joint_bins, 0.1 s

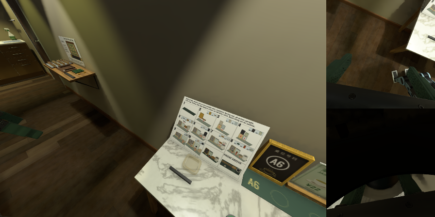R joints 88 70 -63 12 81 -86 -29, 299 -829 160, -4 3 -100, -51 -86 0, 59. L joints 145 99 -92 130 -78 94 -166, 343 421 393, 39 -15 -91, -35 -94 1, 110. Torso joints 461. Base. Camera 165 10 632, 78 9 -62, 12 -99 0

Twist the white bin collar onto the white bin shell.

116 136 130 144 136 129 136 156 128 128 128 128 128 128 128 255 128 128 128 128
